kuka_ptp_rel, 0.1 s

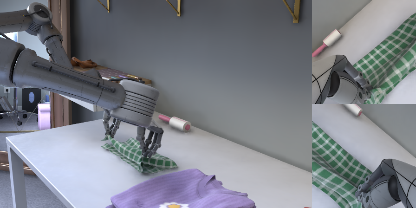R joints 61 43 -78 105 43 -71 78, 672 -107 64, -22 -1 -98, 97 7 -22, 0, tips 19 51 132, 27 55 136, 5 46 133, -11 51 132. L joints 92 46 -123 108 45 -41 102, 662 142 63, -23 3 -97, -97 11 23, 0, tips 18 -49 133, 28 -59 137, 6 -45 131, -11 -51 131. Torso joints 711. Base. Camera -36 -1207 588, 55 80 -26, 82 -57 0

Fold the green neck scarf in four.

R: PTP_REL {A1 -0.10, A2 0.19, A3 -0.12, A4 0.58, A5 -0.22, A6 -0.17, A7 0.39}
R: SET_thumb({thumb_x 0.2, thumb_y 0.0, thumb_z -1.0})
L: PTP_REL {A1 -0.32, A2 0.12, A3 0.10, A4 0.28, A5 -0.53, A6 -0.27, A7 0.31}
